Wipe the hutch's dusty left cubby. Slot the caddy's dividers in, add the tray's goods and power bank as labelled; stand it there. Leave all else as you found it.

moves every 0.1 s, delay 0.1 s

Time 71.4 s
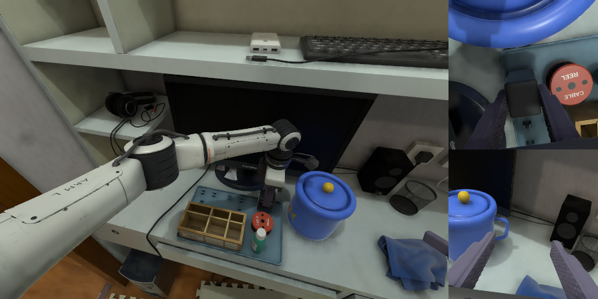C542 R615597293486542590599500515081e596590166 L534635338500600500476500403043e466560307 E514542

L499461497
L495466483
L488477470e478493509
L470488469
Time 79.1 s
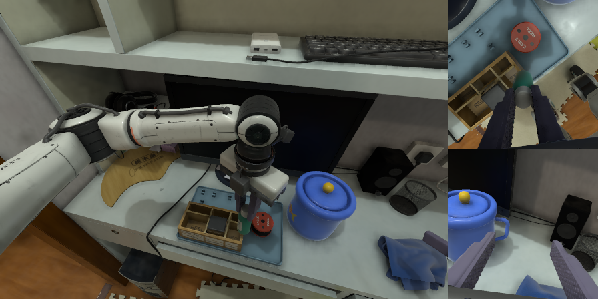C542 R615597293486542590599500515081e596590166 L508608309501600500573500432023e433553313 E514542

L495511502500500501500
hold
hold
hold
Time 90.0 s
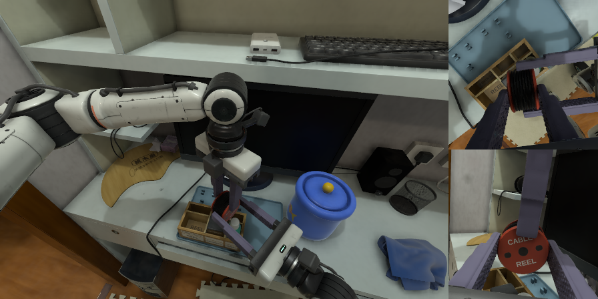C542 R499605313427500569569500573067e601603213 L500600312501600500573499431041e425543314 E514542

hold
hold
hold
hold
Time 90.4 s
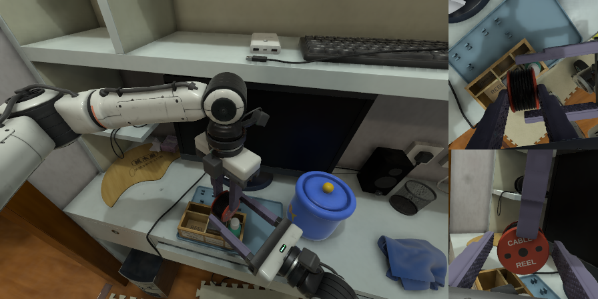C542 R499605313427500569569500573093e601603213 L500600312500600500573499431041e425543314 E514542

hold
hold
R503501497
R508501492
R517500484
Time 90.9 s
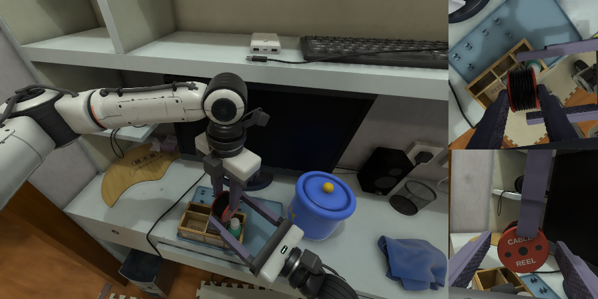C542 R500605311427500569569500573093e602602212 L500600312501600500573499431041e425543314 E514542

R527500475
R533500467
R536500464e536460474
R539500463e536452477 L498500501501502500500
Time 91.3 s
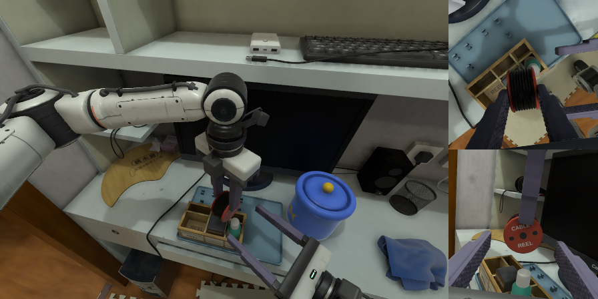C542 R514605298427501569569500573093e616589201 L500600312501600500573499431041e425543314 E514542

R541500461 L494501502500506500500
R541499460 L488503503500515501500
R539499462 L481505504500524501500
R532500469 L474507506500532500500
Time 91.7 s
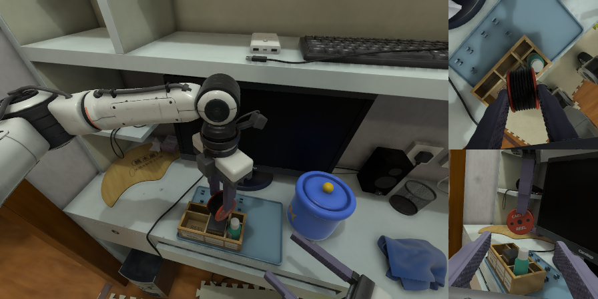C542 R532605281427501569569500573093e628564192 L494601314500600500556500417041e420543312 E514542

R521500479 L469508507500539500500
R512500489 L467509507500541500500
R505500496 L469511507500540501500
L475519506500532501500e476504489
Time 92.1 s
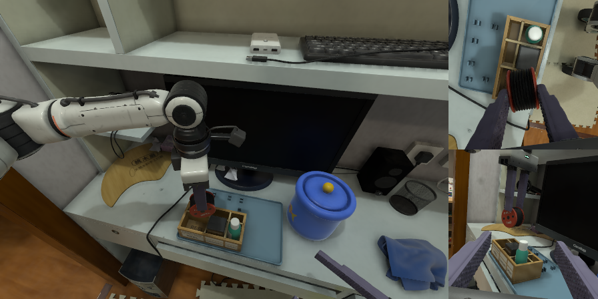C542 R539605275427500569569500573093e631556192 L481605317500600500499500400041e406546307 E514542

L483532504500522501500e486509492
L490534502500512500500e492511494
L496526500500505500500e498510497
L499515500
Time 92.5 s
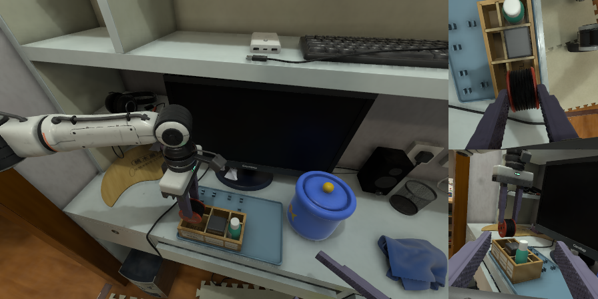C542 R539605275427500569569500573093e631556192 L476618317499600500477499403041e402549304 E514542

hold
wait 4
L500499500
hold
hold
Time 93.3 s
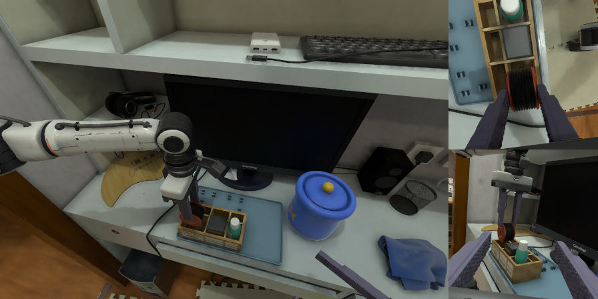C542 R539605275427500569569500573093e631556192 L476619317500600500477500403041e402550304 E514542

hold
L501505500
L502512499
L501517499
L501520500
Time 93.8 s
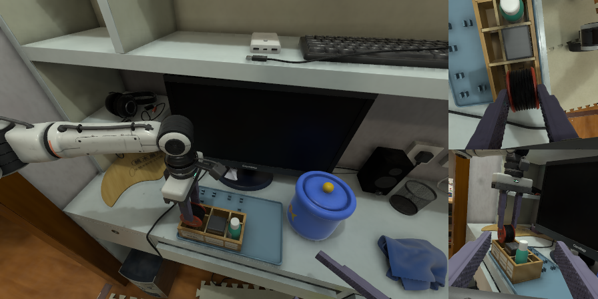C542 R539605275427500569569500573093e631556192 L476623317499600500478500403041e403552304 E514542

L500522500
L500522500
L500518500
L500513500
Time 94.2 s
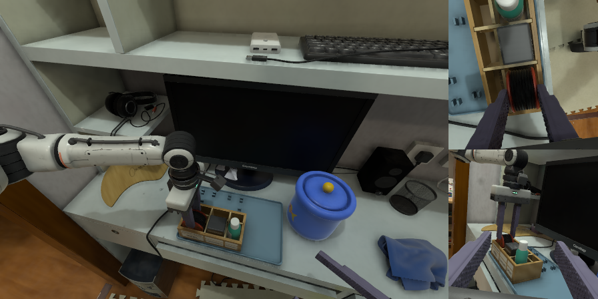C542 R539605275427500569569500573093e631556192 L476632317499600500477499403041e403556304 E514542

L500507499
L500502500
hold
hold
L500500500500500500515
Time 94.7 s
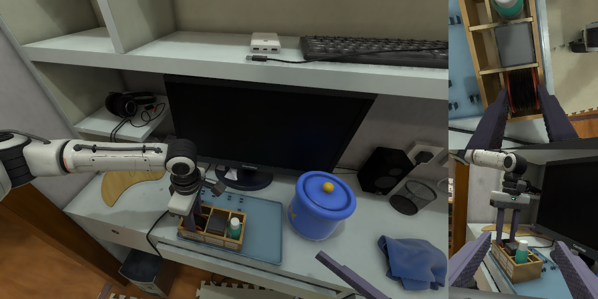C542 R539605275427500569569500573093e631556192 L476635317499600500477499403041e403557303 E514542

hold
hold
hold
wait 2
L500497500
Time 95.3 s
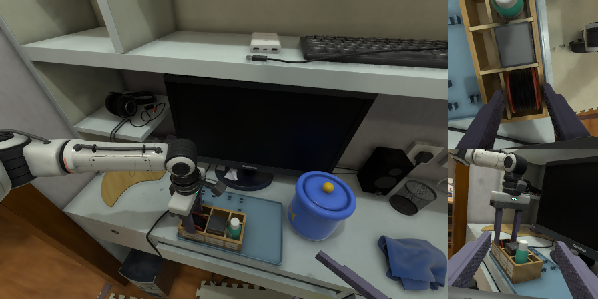C542 R539605275427500569569500573093e631556192 L476635317499600500477500403056e403557303 E514542

L500490500
L500477501501497499500
L501463502502492496500
L503452504504487494500
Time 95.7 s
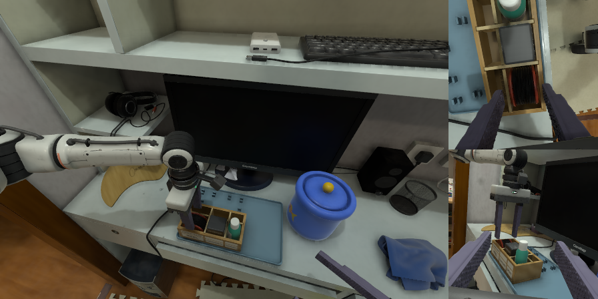C542 R539605275427500569569500573093e631556192 L476628317501600501481501402056e402555303 E514542

L503445505505482492500e485477495
L503442506506479490500e484477493
L503442507507478490500e487478494
L504443507507478490500e492480496
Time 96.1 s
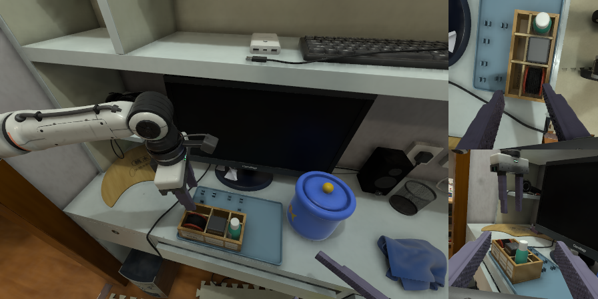C542 R539605275427500569569500573093e631556192 L478600320514598514514512402056e395544300 E514542

L505442507506479490500e495479498
L507442506506479490500e499478500
L510442506506479490500e507477504
L513443506506479490500e513476507
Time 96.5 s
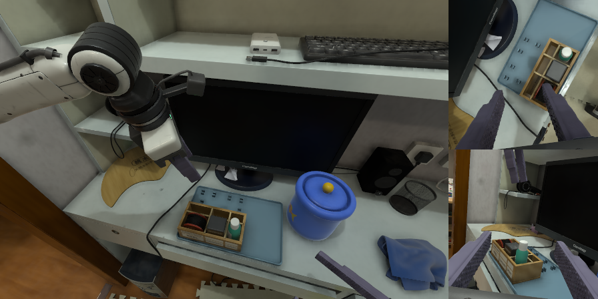C542 R539605275427500569569500573093e631556192 L480578323521594528544517412056e393537300 E514542

L516444506506479490500e519473509
L519444505506480491500e524469510
L522445504506481491500e530466509
L525447503506481491500e530457503
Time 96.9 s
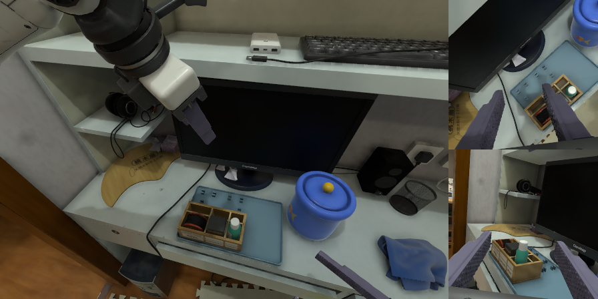C542 R539605275427500569569500573093e631556192 L489549325523586546574515434056e405521304 E514542

L526448502506482491500e528447493
L527448505506482491503e530451490
L528450510506482491500e532455487
L529457521506483492509e533463488
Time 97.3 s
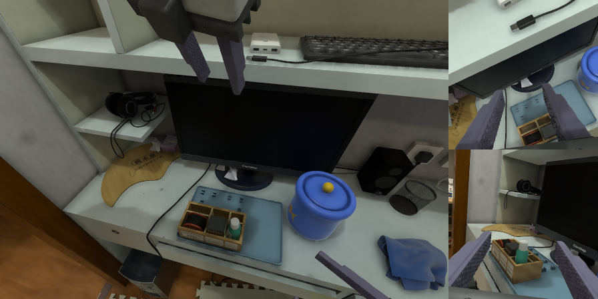C542 R539605275427500569569500573093e631556192 L501526328518579559591509459056e419499301 E514542

L530467533506485493500e535478494
L529479544505488494517e534492501
L526491551504491495500e530501505
L523498552503494496507e527505506
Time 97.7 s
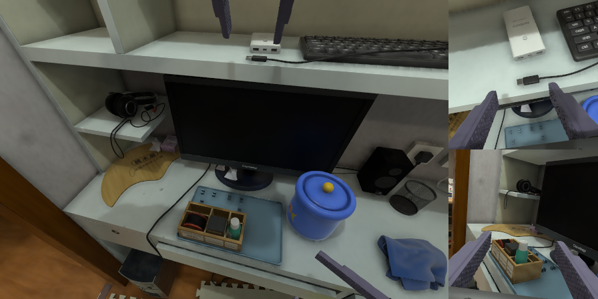C542 R539605275427500569569500573093e631556192 L513516346512574567598503478074e434493300 E514542

L521500549503495497500e526507505
L516501540503496497503e521506504
L511501528502498498500
L506501516
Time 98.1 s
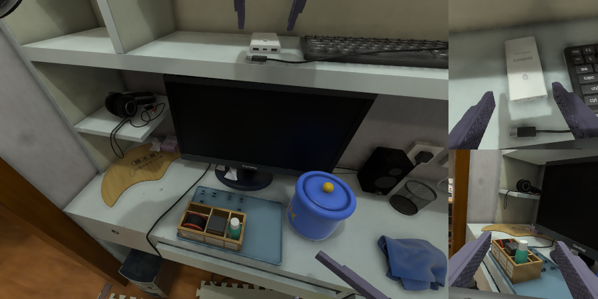C542 R539605275427500569569500573093e631556192 L519516362510572569599500485084e443494301 E514542

L502501506501500500500
hold
hold
hold
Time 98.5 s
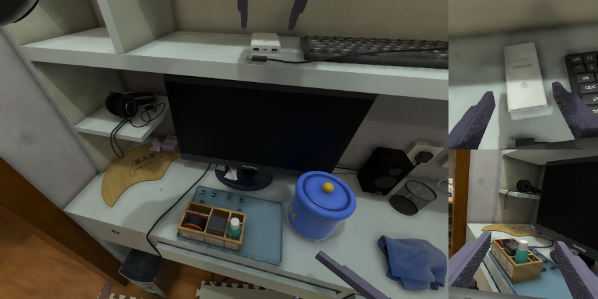C542 R539605275427500569569500573093e631556192 L520516364510571570599500485084e445495302 E514542

hold
hold
L500501500
hold
hold
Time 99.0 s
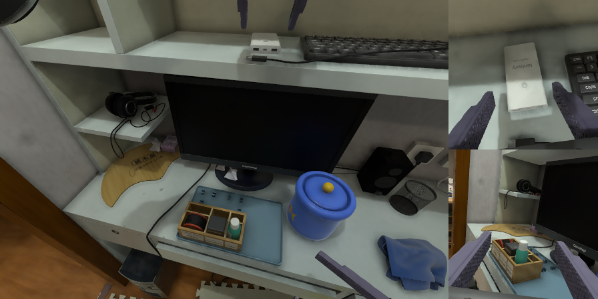C542 R539605275427500569569500573093e631556192 L520516364510571570599500485084e445495302 E514542

hold
L501504504
L502507508500499499500
L503513515
L504517519500499500500
